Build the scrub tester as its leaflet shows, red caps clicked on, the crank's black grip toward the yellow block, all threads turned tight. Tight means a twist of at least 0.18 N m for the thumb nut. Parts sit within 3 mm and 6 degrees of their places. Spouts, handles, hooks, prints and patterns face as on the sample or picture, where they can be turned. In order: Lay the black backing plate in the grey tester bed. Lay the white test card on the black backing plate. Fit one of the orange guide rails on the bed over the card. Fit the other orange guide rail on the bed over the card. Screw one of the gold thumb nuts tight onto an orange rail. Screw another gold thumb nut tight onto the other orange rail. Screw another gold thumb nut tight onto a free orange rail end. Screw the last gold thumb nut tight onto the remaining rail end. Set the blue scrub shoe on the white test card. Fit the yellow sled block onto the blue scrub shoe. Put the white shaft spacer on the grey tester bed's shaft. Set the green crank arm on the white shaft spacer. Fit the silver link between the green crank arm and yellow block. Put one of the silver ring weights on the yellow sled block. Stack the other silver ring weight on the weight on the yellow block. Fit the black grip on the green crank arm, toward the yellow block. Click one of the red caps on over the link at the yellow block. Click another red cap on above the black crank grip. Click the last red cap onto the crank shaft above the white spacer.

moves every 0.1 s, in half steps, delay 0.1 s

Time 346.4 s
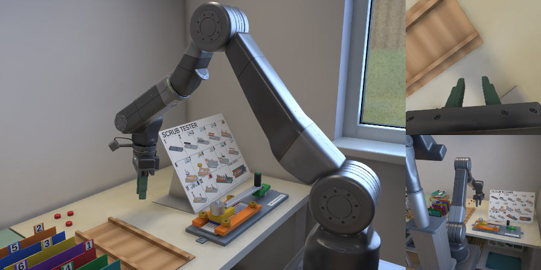C514 R451607499489599498467499594031e511489450

R397520515499502507500
R397520515500502506500
R397520515499502504500
R395520514497502506500
R395518514497502506500
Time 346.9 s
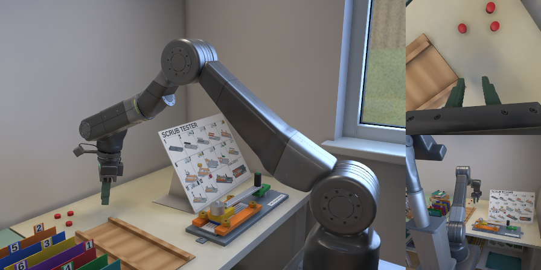C514 R422613503485599496469499595031e495506454

R401518514497502506500
R407518514499502507500
R424514511
R443508508499500504500
R472502506
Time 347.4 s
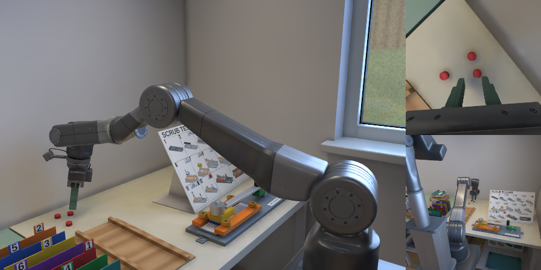C514 R397618506481598494470500595031e481531457

hold
hold
R503498500
R501502499
R503514500
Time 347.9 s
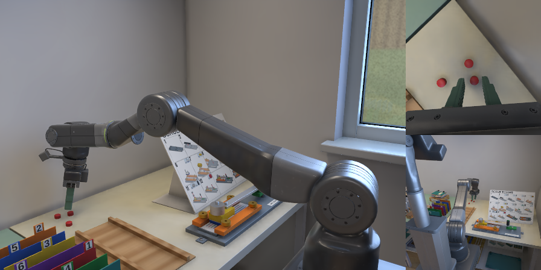C514 R395619507480598494470500595031e479536458

R503526500
R503530500500502500500
R501522499
R501510499
hold
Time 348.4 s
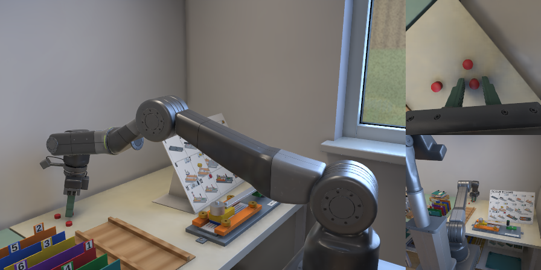C514 R395625507480598494471500596031e478539458

hold
R503498500500500500469
hold
hold
hold
hold
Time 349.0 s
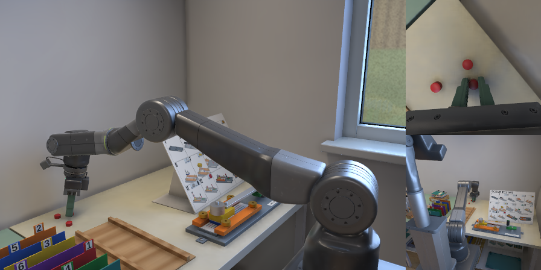C514 R395625507480598494471500596017e478539458

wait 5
R503498500
R504498501
hold
hold
hold
R513486496500498500500
R528476492
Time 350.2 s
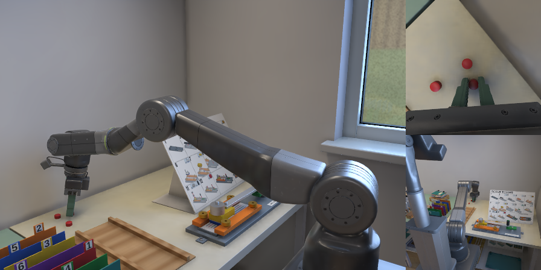C514 R395625507480598494471500596017e478539459

R555468487501496501500
R579470483500492500500
R596468480500492500500
R602470478500492497500
R606468476500490497500
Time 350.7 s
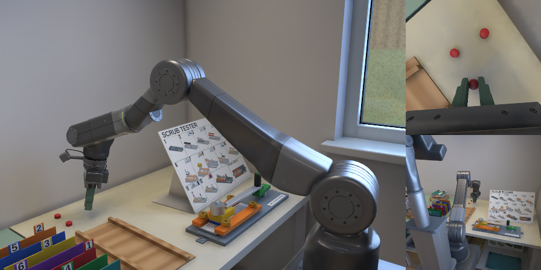C514 R414617503480598493465499594017e488517456

R606470476499490499500
R606470476499492499500
R605472478499492499500
R606474482501490499500
R608476483501490499500
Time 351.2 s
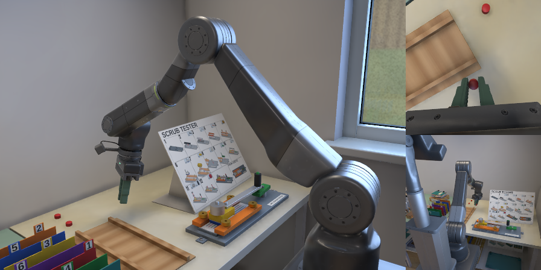C514 R443610497481598491457500590017e505495453

R609478485499490499500
R608478486499490499500
R607480489500492500500
R609480490500492500500
R609482490499490499500
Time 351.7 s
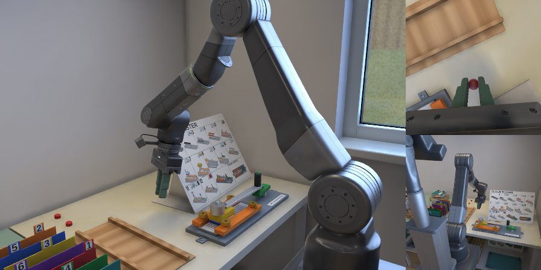C514 R472604493482598490450499586017e522481449

R609482490500490497500
R609482490501492499500
R607484492500492500500
R603488490499492499500
R595494490499492499500
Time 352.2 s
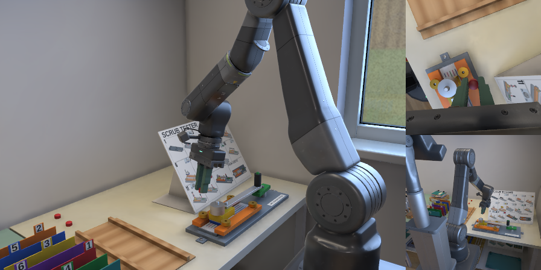C514 R502600491482598488442499582017e540472445

R575502493501492499500
R552508496
R525506497499498499500
R508502497
R501500499
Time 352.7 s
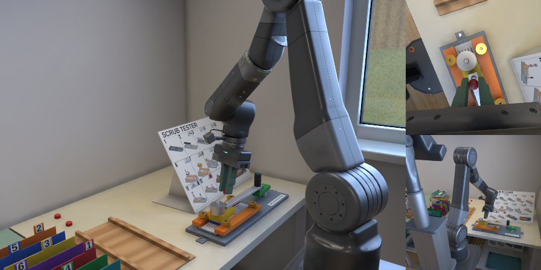C514 R516600490484598487439500579017e548470444

hold
hold
hold
R499500499
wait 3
R501512499
R501526499
R499530499
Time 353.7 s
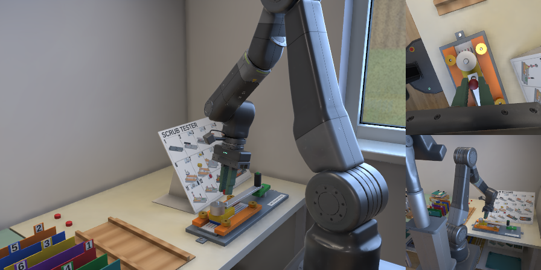C514 R516602490484598487439500579017e547470445

R499524499
R501516499
R501510499
R501508499
R501508499
